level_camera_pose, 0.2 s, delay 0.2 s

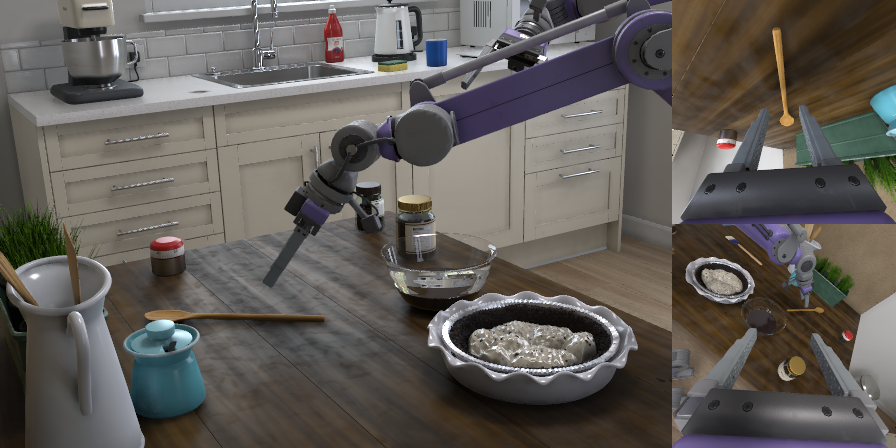R 257 220 1472, -58 52 -63, -81 -32 49, 80. L -116 445 1226, -57 82 8, -13 0 -99, 44. Camera 527, -1 29 96, 100 5 0
R564555618442552437419468549080 L471611557443582508487500401044

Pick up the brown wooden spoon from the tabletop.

L467614557443582508487500401044
